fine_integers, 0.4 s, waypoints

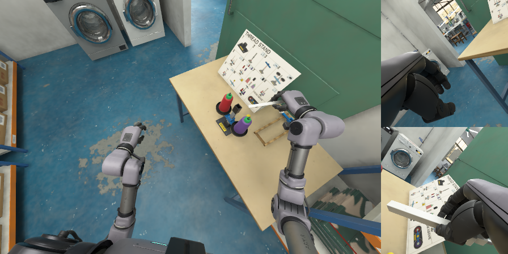R 618 -327 235, 44 9 -89, 85 27 45, 8, tips 15 36 124, 21 59 126, 5 59 125, -12 43 55, -28 40 51. L 409 291 120, 43 6 -90, -90 -4 -43, 25, tips 15 -27 124, 22 -67 125, 5 -67 125, -11 -40 66, -27 -38 59. Base. Head 9 67. Camera 218 9 739, 39 6 -92, 16 -99 0
61808,-32682,23479,16598,22357,4963,801,1459,3561,12400,2146,5861,12551,500,5864,12514,-1180,4307,5526,-2769,3992,5120,40873,29074,11962,-20118,19036,-3929,2466,1453,-2699,12422,2223,-6676,12534,500,-6654,12536,-1131,-4020,6619,-2704,-3756,5922,0,0,0,1602,11629

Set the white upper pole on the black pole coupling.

62683,-29260,27959,10884,23607,4390,0,1890,6523,11048,2046,4166,11853,500,4537,11879,-1164,4268,5553,-2748,3999,5113,40852,29074,11989,-20118,19039,-3930,2447,1461,-2688,12421,2186,-6685,12531,500,-6659,12533,-1157,-4076,6558,-2709,-3754,5930,-3,3,0,1602,11629
